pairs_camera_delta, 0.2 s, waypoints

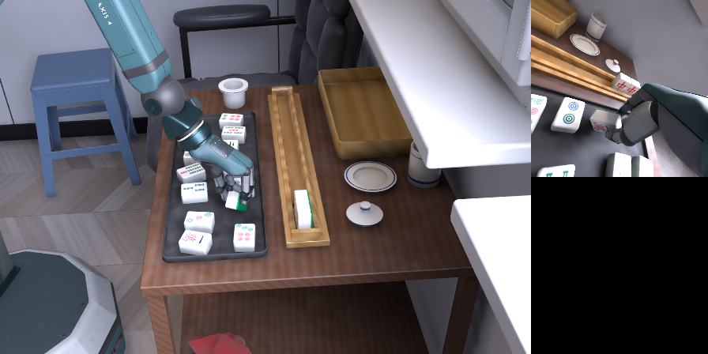R -57 38 1182, 5 78 62, 92 20 -33, 12, tips 15 26 125, 15 63 126, 6 44 68. Camera 779, -3 -81 -59

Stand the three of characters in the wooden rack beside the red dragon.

position x=+6 y=-4 z=-2 rotation rx=-14.3 ry=-17.3 rz=-8.7 grip=-12 thumb thumb_x=+0 thumb_y=+7 thumb_z=-2 index index_x=+1 index_y=-7 index_z=-2 middle middle_x=+0 middle_y=+0 middle_z=-1
